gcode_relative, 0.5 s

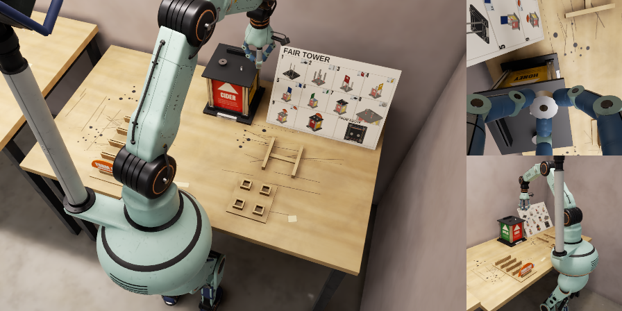R 540 -128 304, 0 0 -100, -75 66 0, 22, tips 0 -20 144, 16 10 144, -16 9 144. Base. Camera -462 -406 1252, 53 20 -82, 33 -95 -2

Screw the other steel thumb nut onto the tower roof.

G91 G1 X37.7 Y63.7 Z-36.8 A-0.3 B-0.3 C16.3 S7.2
M100 (index) 0.8 -1.0 -0.1
M100 (middle) 1.0 1.0 -0.1
